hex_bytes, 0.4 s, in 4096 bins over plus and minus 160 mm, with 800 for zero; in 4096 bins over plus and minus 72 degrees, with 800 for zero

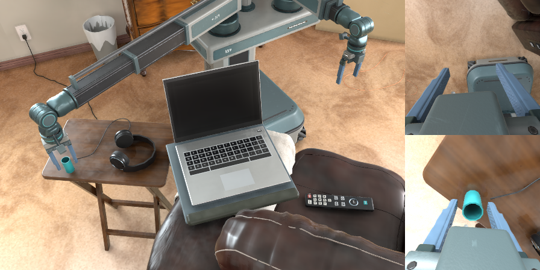R -535 1082 870, 0 100 0, 87 0 49, 51. L 549 1080 1280, 0 100 0, -88 0 -48, 80. Camera 1734, -4 74 67, 100 5 0

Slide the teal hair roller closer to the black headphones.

802808800809808800733800800800800800800000
